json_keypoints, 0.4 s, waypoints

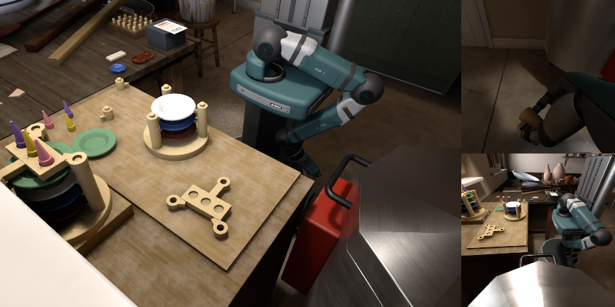R -52 249 331, -55 14 -82, 40 91 -11, 16, tips 15 22 124, 15 62 126, 7 45 64. Camera 912 448 1294, -60 -40 -70, -60 80 5
{"arm": {"points": [14.3, 231.6, 429.6, -59.1, 232.4, 333.0, -44.4, 265.5, 328.9], "thumb": [14.9, 22.2, 124.5], "index": [15.4, 62.4, 125.6], "middle": [6.6, 44.9, 64.5]}}

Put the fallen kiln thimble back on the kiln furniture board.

{"arm": {"points": [14.3, 231.4, 521.0, -56.1, 239.2, 423.5, -47.6, 258.2, 421.2], "thumb": [15.2, 29.2, 123.5], "index": [16.3, 55.5, 123.8], "middle": [6.5, 44.9, 64.3]}}
